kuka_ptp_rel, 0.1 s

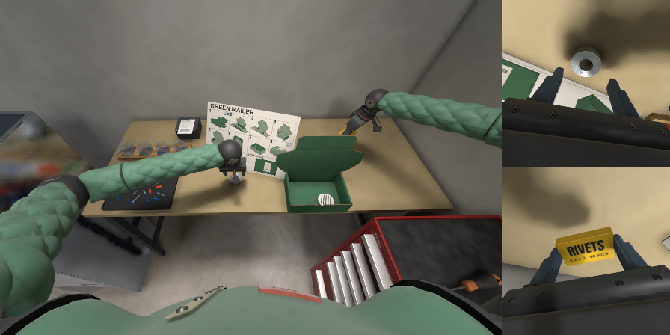R joints 75 61 -95 85 85 -58 -10, 845 -508 129, 18 11 -98, -56 83 -1, 79. L joints 50 35 -79 111 42 -85 72, 666 52 66, 24 -1 -97, 3 100 0, 70. Torso joints 890. Base. Head -2 52. Camera 141 -7 791, 61 -2 -79, -4 -100 0

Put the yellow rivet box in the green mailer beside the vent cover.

R: PTP_REL {A1 -0.69, A2 2.84, A3 0.23, A4 2.30, A5 -0.61, A6 0.26, A7 1.99}
R: GRIP(76.0)
